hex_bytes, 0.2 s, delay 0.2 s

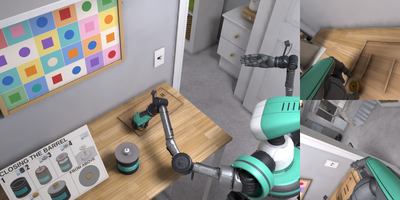R 539 1079 1336, -96 1 -26, -24 39 89, 96, tips 15 -12 123, 21 106 124, 4 106 125, -13 107 122, -28 104 102. L -39 1364 1108, 0 100 0, 99 0 16, 23, tips 15 -20 124, 15 -73 125, 6 -44 74, -10 -40 66, -21 -39 60. Base. Camera 1394, 1 72 69, 100 -1 0

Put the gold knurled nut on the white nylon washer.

8008008008008008000008008008008008008008008008008008008008008008007FF7FD82D800800800C1C800800800800800800800800800800800800800800800800800800
